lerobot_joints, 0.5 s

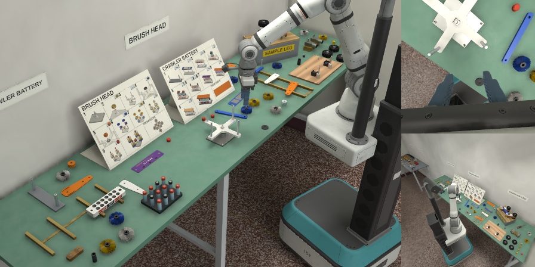R joints -61 21 107 0 52 1, 300 434 174, 0 0 -100, 86 -50 0, 48. Torso joints 416. Base. Camera -1015 1604 1239, 66 -48 -58, -58 -81 0
{"j1.pos": -61.1, "j2.pos": 20.8, "j3.pos": 106.5, "j4.pos": 0.0, "j5.pos": 52.4, "j6.pos": 1.4, "grip.pos": 44, "t1.pos": 416.2, "forward.pos": 0.0, "left.pos": 0.0, "turn_left.pos": 0.0}

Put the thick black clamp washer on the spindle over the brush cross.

{"j1.pos": -57.8, "j2.pos": 10.2, "j3.pos": 128.2, "j4.pos": 0.2, "j5.pos": 41.6, "j6.pos": 0.8, "grip.pos": 44, "t1.pos": 416.2, "forward.pos": 0.0, "left.pos": 0.0, "turn_left.pos": 0.0}
